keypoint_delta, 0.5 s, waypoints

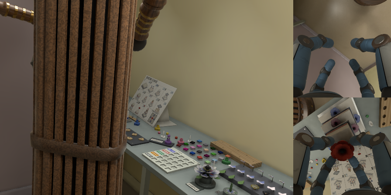R -189 372 2017, 0 100 0, 64 0 77, 55, tips 0 -37 179, 38 -1 179, 0 37 179, -37 0 179. L -535 363 1720, 0 100 0, 56 0 -83, 60, tips 0 40 179, 40 0 179, 0 -40 179, -39 0 179. Base. Camera 709, 3 25 97, 99 -10 0

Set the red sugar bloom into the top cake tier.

R500488500503500504497500496t500505500i495501500m500495500r505500500 L500500500502500496497500504t500500500i500500500m500499500r499500500 B500501500
